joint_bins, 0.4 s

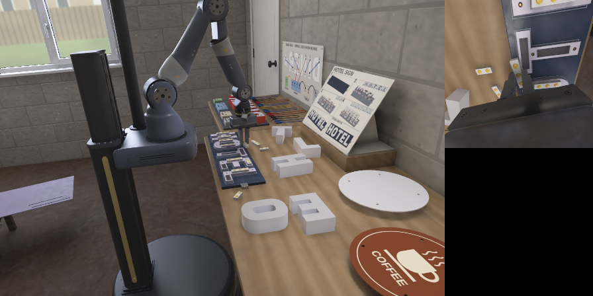R joints -12 45 113 1 22 92, 387 75 55, 0 1 -100, -99 -17 0, 15. Torso joints 565. Base. Camera 151 -1136 540, 10 92 -38, 99 -14 -7

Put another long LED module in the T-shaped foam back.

144 129 141 127 114 142 18 128 128 128 128
